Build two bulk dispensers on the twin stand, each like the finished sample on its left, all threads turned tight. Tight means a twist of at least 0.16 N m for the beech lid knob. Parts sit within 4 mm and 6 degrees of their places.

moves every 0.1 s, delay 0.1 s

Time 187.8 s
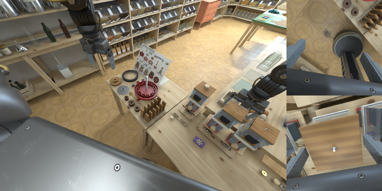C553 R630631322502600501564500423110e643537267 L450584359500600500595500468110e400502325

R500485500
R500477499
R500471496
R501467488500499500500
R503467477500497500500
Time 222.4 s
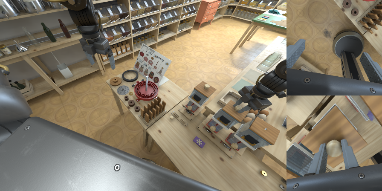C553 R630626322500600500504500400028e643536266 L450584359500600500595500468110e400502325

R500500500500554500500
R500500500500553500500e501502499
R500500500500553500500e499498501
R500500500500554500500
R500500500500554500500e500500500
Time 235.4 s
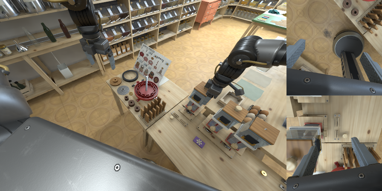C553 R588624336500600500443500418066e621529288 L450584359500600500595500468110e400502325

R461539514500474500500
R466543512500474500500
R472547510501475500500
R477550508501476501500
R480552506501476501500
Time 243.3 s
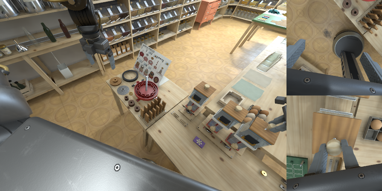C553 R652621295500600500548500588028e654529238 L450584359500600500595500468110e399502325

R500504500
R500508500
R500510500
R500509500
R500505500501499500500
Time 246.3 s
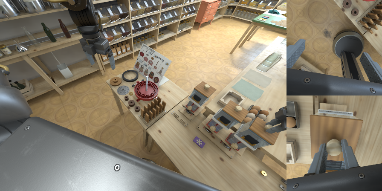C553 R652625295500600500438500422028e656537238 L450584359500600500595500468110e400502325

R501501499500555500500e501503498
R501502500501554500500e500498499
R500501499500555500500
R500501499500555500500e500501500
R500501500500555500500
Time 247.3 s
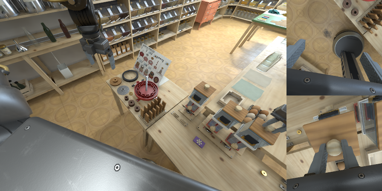C553 R652625295500600500446500584028e657539237 L450584359500600500595500468110e400502325

hold
R500501500500500500510
R500501500500500500509
hold
hold
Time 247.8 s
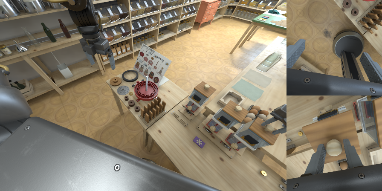C553 R652626295500600500448500585038e657539237 L450584359500600500595500468110e400502325

R500500500500497500500
R500500500500479500500
R499500500500458500500
R499499500500448500500
R500499500500445500500e499493500
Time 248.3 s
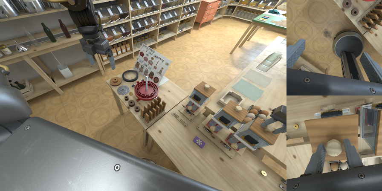C553 R652626295500600500424500565037e656539237 L450584359500600500595500468110e400502325

R500500500500445500500
R500500500500445500500
R500500500500445500500
R500499500500445500500e499493500
R500500500500445500500
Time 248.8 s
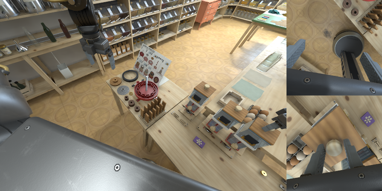C553 R652626295500600500405500470037e656537238 L450584359500600500595500468110e400502325

R500500500500445500500
R500500500500444500500
R500500500500445499500e499493500
R500500500500445499500
R500499500500445500500
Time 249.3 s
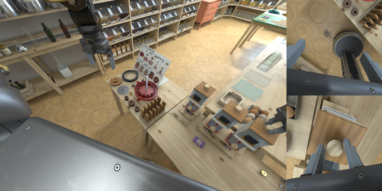C553 R652626295500600500477500403037e655534238 L450584359500600500595500468110e400502325

R500500499500446500500
R500500499500446500500
R500500500500445500500
R500500501500445500500e501502498
R500500500500445500500
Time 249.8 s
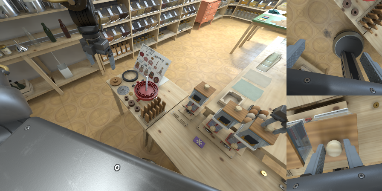C553 R652626295500600500571500429037e655532239 L450584359500600500595500468110e399502325

R500500499500445500500
R500499500500445500500
R499499500500445500500e501503499
R499500500500445500500
R500501500500445500500
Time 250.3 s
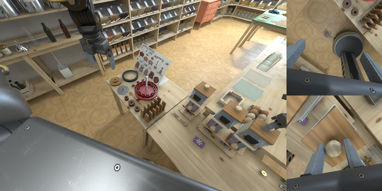C553 R652626295500600500597500523037e655533239 L450584359500600500595500468110e400502325

R501500500500445500500
R500500500500447500500e501503498
R500499500500465500500
R500500499500487500500
hold
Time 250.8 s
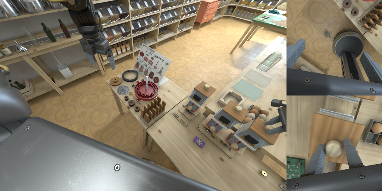C553 R652625295500600500542500591037e655533238 L450584359500600500595500468110e400502325

hold
R500500500500500500484
hold
hold
hold
hold
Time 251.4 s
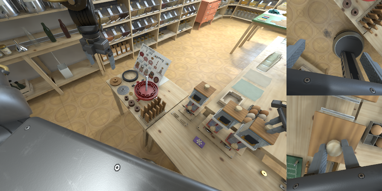C553 R652626295500600500540500592029e655533238 L450584359500600500595500468110e400502325

hold
R500500500500501500492
R500500500500507500500
R500501500500516500500
R500501500500531500500
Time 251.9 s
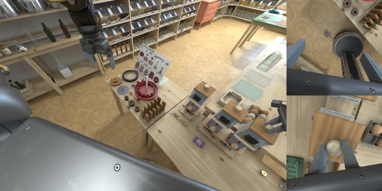C553 R652626295500600500543500590028e655533238 L450584359500600500595500468110e400502325

R500501500500544500500
R500501500500551500500
R500501500500553500500
R500501500500553500500e501504499
R500501500500553501500
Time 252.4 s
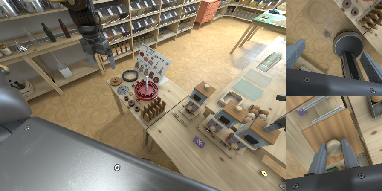C553 R652626295500600500594500533028e656536238 L450584359500600500595500468110e400502325

R500501500500553501500
R500501500500553500500e501504499
R500501500500553500500
R500500500500553501500e500500500
R500500500500552501500e499495501
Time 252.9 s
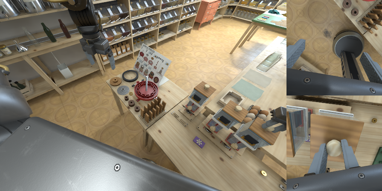C553 R652626295500600500580500440028e656539237 L450584359500600500595500468110e400502325

R500500500500553500500
R500501500500553500500
R500500500501553500500e501502497
R500500500501553500500e500496498
R500500500500552500500
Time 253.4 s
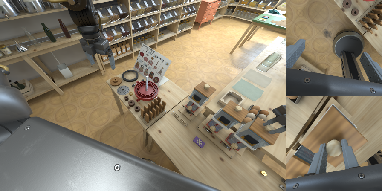C553 R652626295500600500495500400028e656538237 L450584359500600500595500468110e400502325

R500501500500553500500
R500501500500553500500e501502498
R500500500501553500500e500497498
R500500500501552500500e499497501
R500500500500553500500
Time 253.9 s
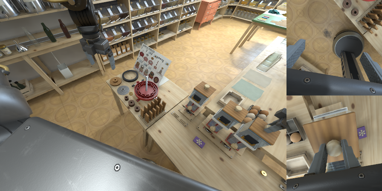C553 R652626295500600500414500448028e656538237 L450584359500600500595500468110e400502325

R500500500500553500500
R500500500500553500500e500500500
R500500500500553500500e499494501
R500500500500553500500
R500500500500550500500
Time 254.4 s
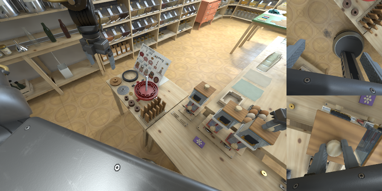C553 R652626295500600500410500543028e656538237 L450584359500600500595500468110e399502325

R500500500500533500500
R500500500500513500500
hold
hold
R500500500500500500510
R500500500500500500509
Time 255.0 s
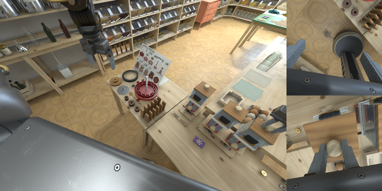C553 R652626295500600500440500580028e656539237 L450584359500600500595500468110e400502325

hold
hold
R500500500500490500500e499495501
R500500500500469500500
R500499500500452500500
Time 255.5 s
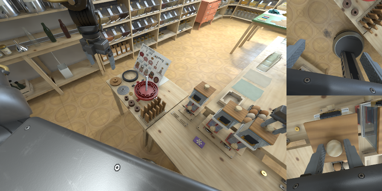C553 R652626295500600500431500573037e656538237 L450584359500600500595500468110e399502325

R500500500500445500500
R500500500500445500500e499495501
R500500500500445500500
R500499500501445500500e498493502
R500500500500445499500
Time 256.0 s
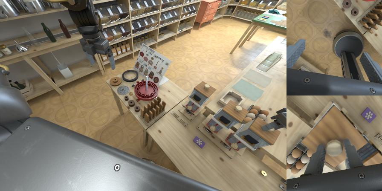C553 R652626295500600500402500481037e656536238 L450584359500600500595500468110e399502325

R499499500500445499500
R499500500500445500500
R500500500500445500500e499494500
R501500500500444500500
R500499500500445500500e500500500
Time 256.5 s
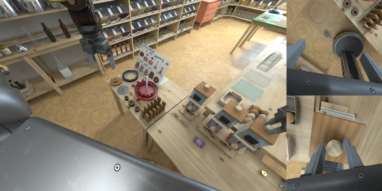C553 R652626295500600500465500406037e655533238 L450584359500600500595500468110e400502325

R500500500500445500500
R500500499500445500500
R500500499500445500500e501501498
R500500500500445500500
R500500500500445499500
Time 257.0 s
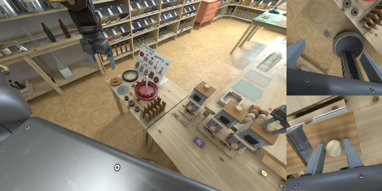C553 R652626295500600500562500422037e655533238 L450584359500600500595500468110e400502325

R500500500500445499500
R500500500500445500500e501502498
R499499500500445500500
R500500500500445500500
R500500500500445500500e501502498
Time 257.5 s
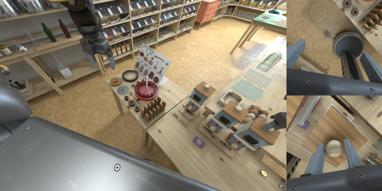C553 R652626295500600500599500512037e655533238 L450584359500600500595500468110e400502325

R500500500500445500500
R500500499500444500500
R500499500500445500500
R500500500500456500500
R500500500500477500500
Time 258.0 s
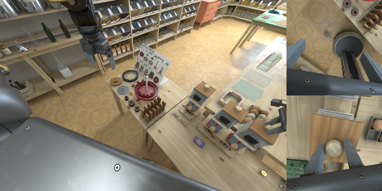C553 R652626295500600500543500590037e655533238 L450584359500600500595500468110e399502325

hold
hold
R500500500500500500484
hold
hold
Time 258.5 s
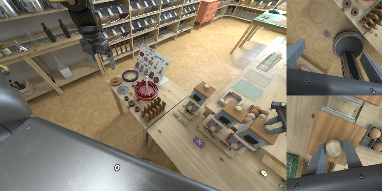C553 R652626295500600500532500595029e655533238 L450584359500600500595500468110e399502325

hold
R500500500500501500500
R500500500500507500492
R500501500500516500500
R500501500500531500500
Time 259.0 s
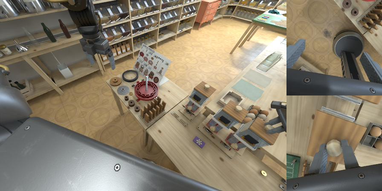C553 R652626295500600500539500592028e655533238 L450584359500600500595500468110e400502325

R500501500500545500500e500502501
R500501500500552500500
R500501500500554500500
R500501500500554501500
R500501500500553501500
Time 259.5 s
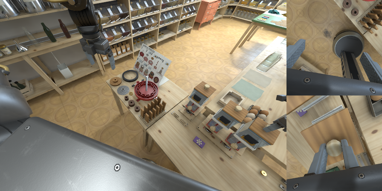C553 R652626295500600500595500531028e656535238 L450584359500600500595500468110e400502325

R500501500500554500500e501504499
R500501500500554500500
R500501500500554500500
R500500500500554500500e501502498
R501500500501554501500
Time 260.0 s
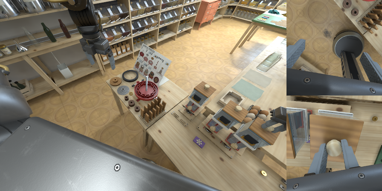C553 R652626295501600500578500437028e656538238 L450584359500600500595500468110e400502325

R501500500501554501500
R500501500500554500500e500500500
R500501500500554500500e499497502
R500500501500553500500
R500500501500553500500
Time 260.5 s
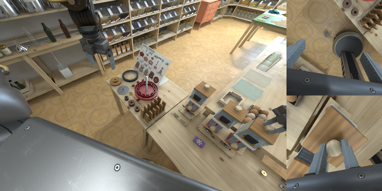C553 R652626295500600500489500401028e656538238 L450584359500600500595500468110e400502325

R500500500501554500500e500502500
R501500500501554500500e500496498
R501500500501553500500
R500500500500554500500e500500500
R500501500500554500500
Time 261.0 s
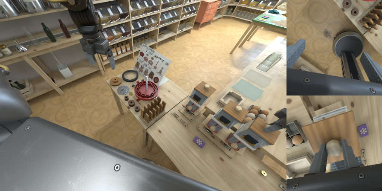C553 R652626295500600500411500455028e657538237 L450584359500600500595500468110e400502325

R500500500500553500500e500497499
R500500500500554500500
R500500500500554500500e500501500
R500500500500554500500
R500500500500551500500
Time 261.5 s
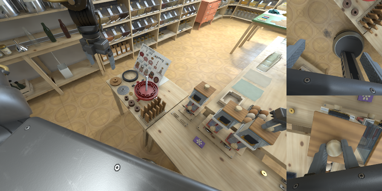C553 R652626295500600500414500551028e656538237 L450584359500600500595500468110e400502325

R500500500500534500500e500500500
hold
hold
hold
hold
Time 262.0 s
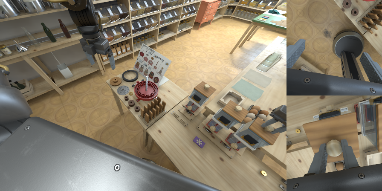C553 R652626295500600500440500580028e656539237 L450584359500600500595500468110e400502325

hold
hold
R500500500500500500510
R500500500500500500509
hold
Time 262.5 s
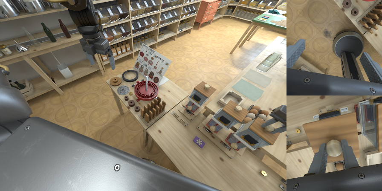C553 R652626295500600500440500580028e656539237 L450584359500600500595500468110e400502325

hold
R500500500500495500500
R500500500500475500500
R500500500500456499500
R500499500500447499500
